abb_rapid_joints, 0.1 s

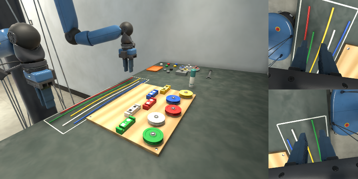R joints -21 -2 103 0 -101 -73, 400 -96 79, 0 0 -100, -100 -6 0, 26. L joints 27 -3 104 0 -101 -111, 381 372 79, 0 0 -100, 99 10 0, 26. Torso joints 776. Camera 920 -237 319, -58 70 -42, 78 62 -4
T_ROB_R: MoveAbsJ [-20.6,-2.3,103.5,-0.2,-101.0,-73.0], vmax, fine, tool0;
T_ROB_R: g_MoveTo 26.4;
T_ROB_L: MoveAbsJ [27.3,-2.5,103.8,-0.2,-101.2,-111.4], vmax, fine, tool0;
T_ROB_L: g_MoveTo 25.7;
Set_torso [776.4];

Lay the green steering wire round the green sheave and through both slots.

T_ROB_R: MoveAbsJ [-20.8,-2.5,102.9,-0.2,-100.7,-75.2], vmax, fine, tool0;
T_ROB_L: MoveAbsJ [27.2,-2.9,103.4,-0.1,-100.4,-113.4], vmax, fine, tool0;
